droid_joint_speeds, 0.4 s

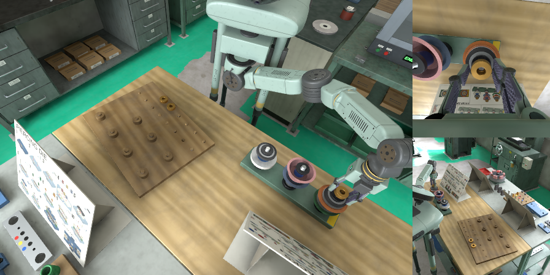R joints -75 116 92 47 70 106 -142, 644 477 170, 0 0 -100, 23 97 0, 48. Torso joints 582. Base. Camera 1059 138 835, -54 -17 -82, -37 93 5

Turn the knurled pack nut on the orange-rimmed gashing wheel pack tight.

[0.00, 0.01, 0.02, -0.01, -0.01, -0.01, -0.23, 0.78, 0.000, 0.000, 0.000, 0.000]
